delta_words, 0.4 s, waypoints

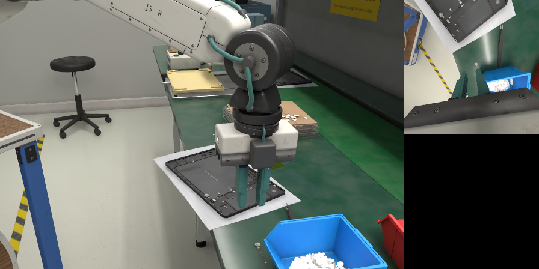R 78 326 477, 0 100 0, 99 0 17, 20. Camera 418, 0 41 91, 100 0 0

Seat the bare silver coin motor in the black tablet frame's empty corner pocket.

R right 7 down 18 near 3 tipaway 0
